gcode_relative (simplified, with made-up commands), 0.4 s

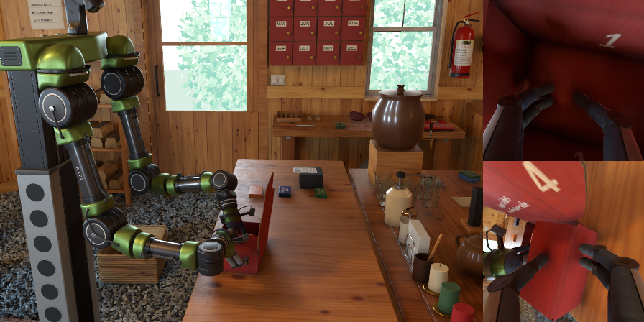R 551 -113 904, 35 73 -59, 27 -68 -68, 47, tips 0 -33 145, 12 32 146, -12 32 147. L 537 49 843, 28 11 -95, 4 -99 -11, 30, tips 0 24 145, 12 -22 146, -12 -23 146. Base. Camera 716 -1502 1650, -11 95 -30, 99 11 -1

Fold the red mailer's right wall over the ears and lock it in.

T1 G91 G1 X1.6 Y4.1 Z-13.6 A-12.5 B-7.1 C-6.7 S13.0
T1 M100 (thumb) 0.0 13.2 -3.4
T1 M100 (index) 0.0 -11.5 -1.9
T1 M100 (middle) 0.0 -10.3 -2.1
T2 G91 G1 X0.0 Y0.0 Z0.0 A0.0 B0.0 C0.0 S52.2
T2 M100 (thumb) 0.0 1.6 -0.7
